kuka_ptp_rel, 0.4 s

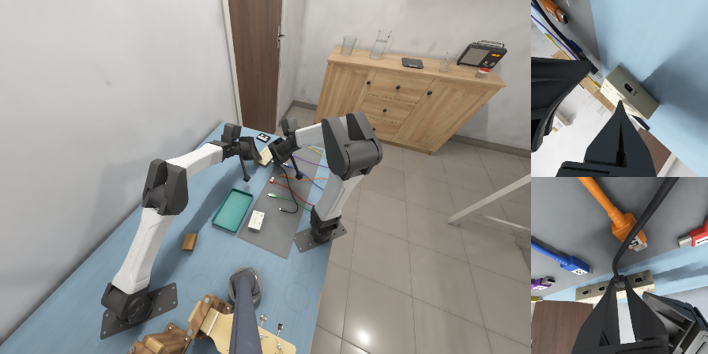R joints -4 3 130 12 72 -22, 421 -287 24, 57 27 -78, -41 91 2, 14. L joints 45 60 53 12 67 25, 468 -221 34, 26 -81 -53, 62 56 -55, 0. Camera -90 -28 637, 58 -23 -78, -37 -93 0

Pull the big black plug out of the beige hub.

R: PTP_REL {A1 -1.98, A2 1.08, A3 1.99, A4 -6.43, A5 1.30, A6 2.51}
R: GRIP(3.9)
